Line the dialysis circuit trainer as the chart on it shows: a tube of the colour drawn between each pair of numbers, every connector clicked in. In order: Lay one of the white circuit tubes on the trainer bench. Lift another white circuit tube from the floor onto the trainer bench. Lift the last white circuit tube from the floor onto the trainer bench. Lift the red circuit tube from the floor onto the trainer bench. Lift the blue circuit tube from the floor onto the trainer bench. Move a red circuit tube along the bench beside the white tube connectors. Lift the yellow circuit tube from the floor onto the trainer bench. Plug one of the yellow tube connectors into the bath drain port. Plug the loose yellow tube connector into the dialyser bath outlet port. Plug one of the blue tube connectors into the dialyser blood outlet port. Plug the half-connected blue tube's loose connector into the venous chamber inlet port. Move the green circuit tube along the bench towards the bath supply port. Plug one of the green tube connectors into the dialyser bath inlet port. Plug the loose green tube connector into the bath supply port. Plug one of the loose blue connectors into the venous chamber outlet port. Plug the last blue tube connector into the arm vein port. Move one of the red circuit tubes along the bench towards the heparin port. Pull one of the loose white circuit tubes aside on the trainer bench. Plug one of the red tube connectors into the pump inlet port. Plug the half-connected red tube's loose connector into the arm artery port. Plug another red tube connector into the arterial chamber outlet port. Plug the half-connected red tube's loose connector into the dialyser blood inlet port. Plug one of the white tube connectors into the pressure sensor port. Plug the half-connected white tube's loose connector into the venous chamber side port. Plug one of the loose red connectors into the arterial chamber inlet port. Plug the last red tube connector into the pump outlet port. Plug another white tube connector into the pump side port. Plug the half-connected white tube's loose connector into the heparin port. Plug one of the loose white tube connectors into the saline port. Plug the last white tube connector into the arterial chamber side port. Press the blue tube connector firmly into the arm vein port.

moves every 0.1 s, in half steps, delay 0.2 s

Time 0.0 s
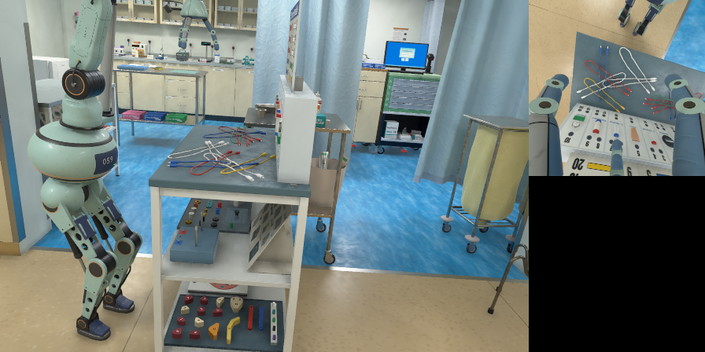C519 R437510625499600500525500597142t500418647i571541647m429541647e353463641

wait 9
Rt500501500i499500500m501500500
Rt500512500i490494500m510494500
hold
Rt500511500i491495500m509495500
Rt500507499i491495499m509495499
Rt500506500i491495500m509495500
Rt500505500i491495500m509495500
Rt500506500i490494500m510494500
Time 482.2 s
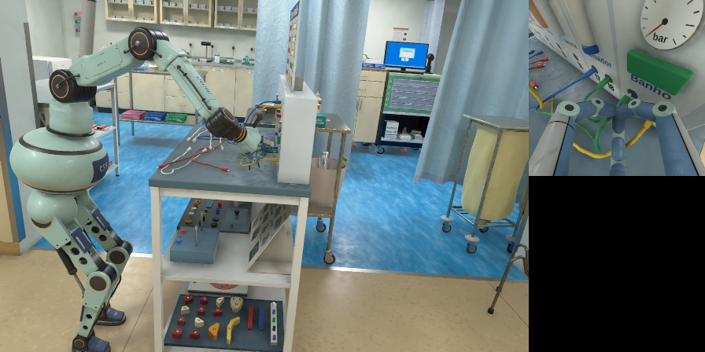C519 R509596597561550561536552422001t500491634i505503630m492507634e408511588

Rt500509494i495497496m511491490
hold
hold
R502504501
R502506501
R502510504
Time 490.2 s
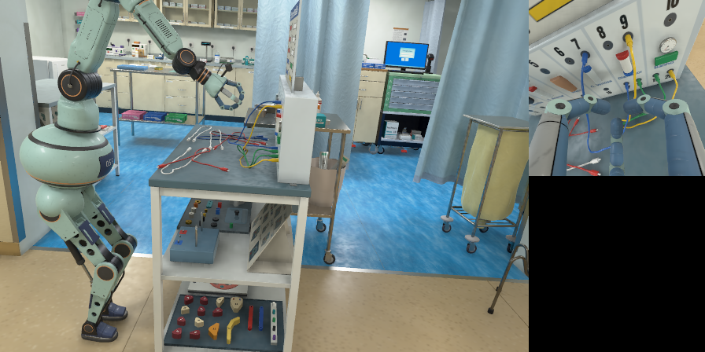C519 R482559627582556510463567436021t500482633i516509633m484509633e366466632

B500537501
B501536500
B501535500
B500533500
B500530500
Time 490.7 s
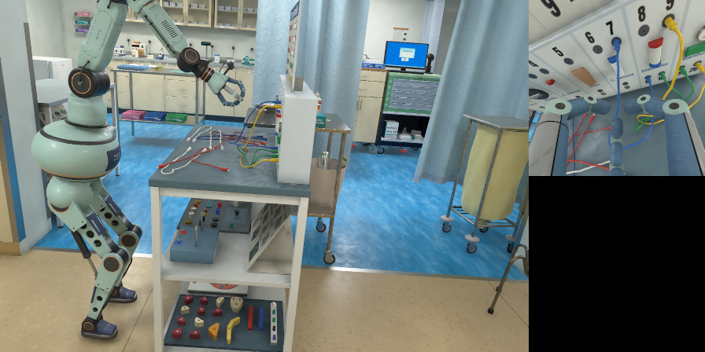C519 R482559650583556510463567436021t500482633i516509633m484509633e366466656

B500528500
B500524501
B500519501
B500514500
B500510500
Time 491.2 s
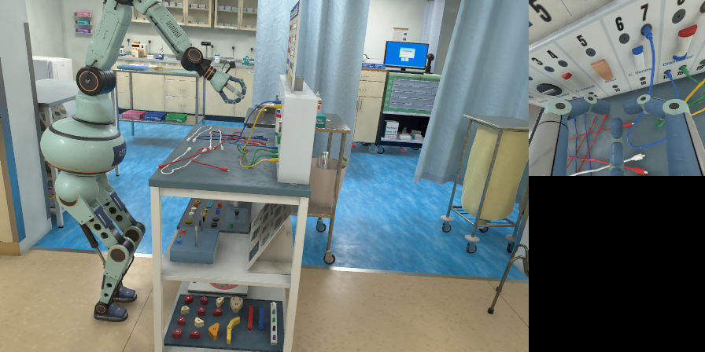C519 R482559665582556510463567436021t500482633i516509633m484509633e366466670

hold
hold
hold
hold
hold
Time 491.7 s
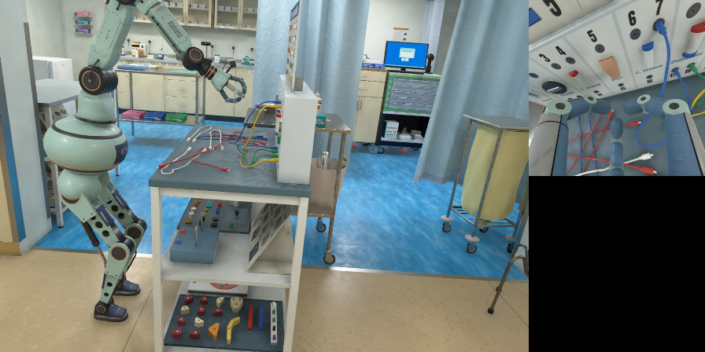C519 R482559668582556510463567436021t500482633i516509633m484509633e366466673

R502504514
R507508525499500502500
R512518535495496507500
R513526541492492514500
R512524535490492517500
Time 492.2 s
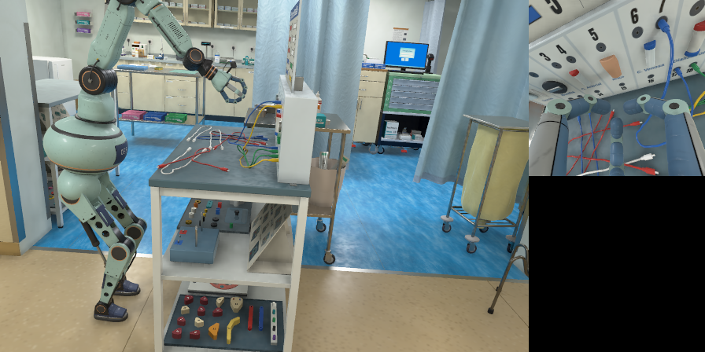C519 R483560672582557510462566435021t500482633i516509633m484509633e368467674

R508516523491492516500
R506512516494492513500
R505508511495494511500
R503506510496496509500
R503506510496496509500
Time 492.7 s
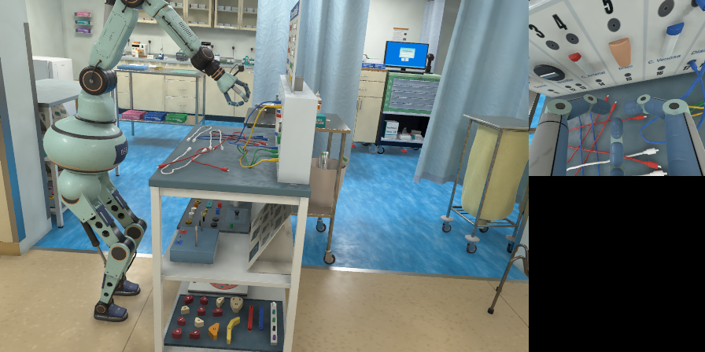C519 R485566679573568511459556428021t500482633i516509633m484509633e372468675

R503506510496496509500
R503506510494494508500
R505508511495492511500
R507510515494490515500
R509516521489486522500
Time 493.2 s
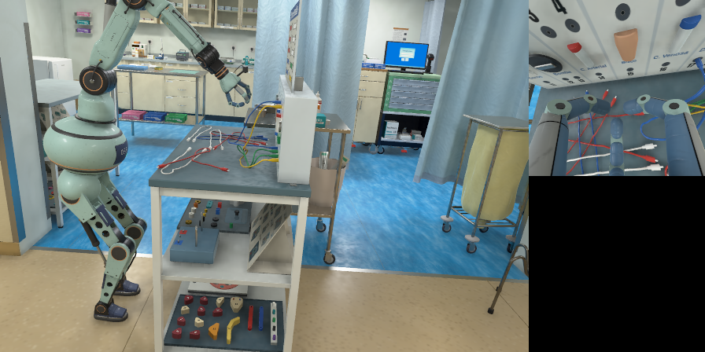C519 R486567682566574511459549423021t500482633i516509633m484509633e374470676

R510524527485480531500
R514530532482472536500
R516534536479466539500
R517536542481462538500
R516540546483456534500
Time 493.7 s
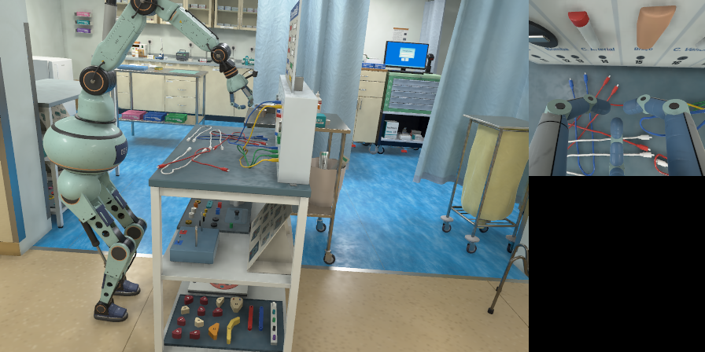C519 R488574689542590511465528411021t500482633i516509633m484509633e386478679

R517544549484450523500
R517548552485446511500
R517548552486448495500
R516550550487450481500
R514550546485454470500
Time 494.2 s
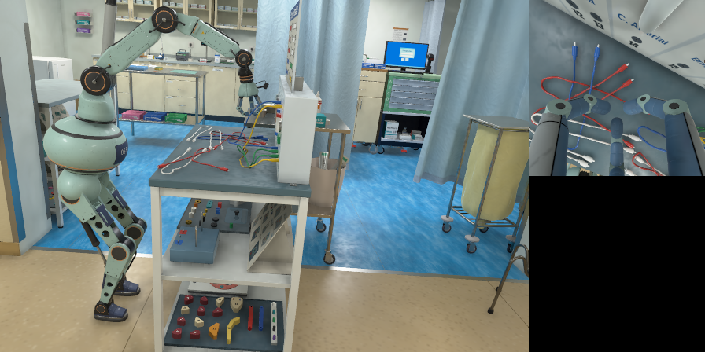C519 R492586701518598507504507400021t500482633i516509633m484509633e401492686

R512552543482458463500
R513550541482464460500
R512550538483470461500
R511542530488480469500
R507532522493486478500
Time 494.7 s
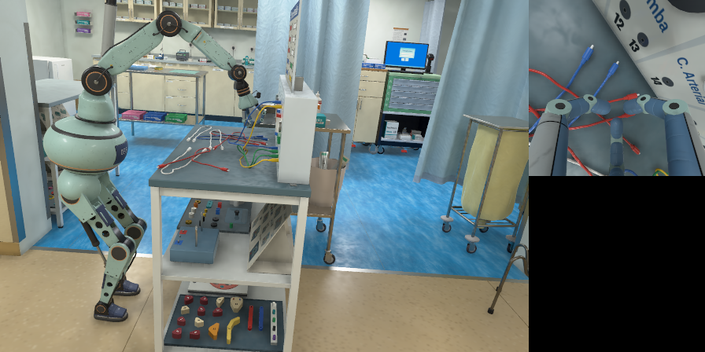C519 R496599713544590503540484410021t500482633i516509633m484509633e401493693

R504522515496492485500
R505520511497494490500
R506522509
R508522506
R506514502498500499500
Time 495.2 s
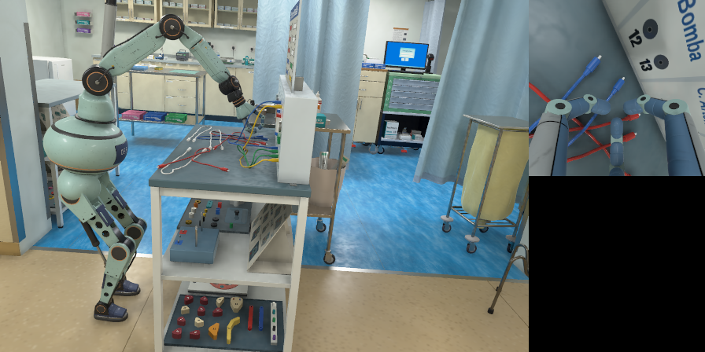C519 R498607718557582504546472416021t500482633i516509633m484509633e403496696

hold
R500500500
hold
R502500501
R510500503
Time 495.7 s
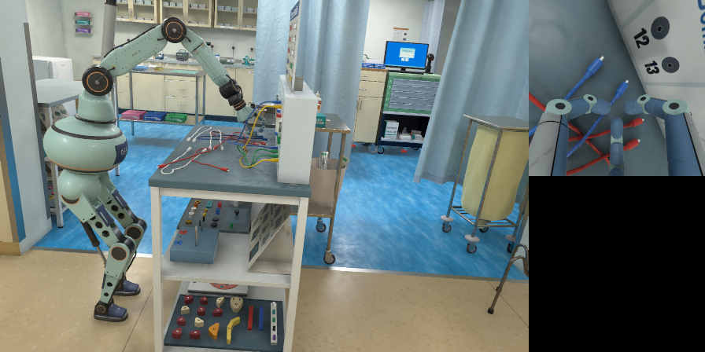C519 R499610719557582503546471416021t500482633i516509633m484509633e404498696

R519502504
R527510504
R530516506
R524522505
R513524502
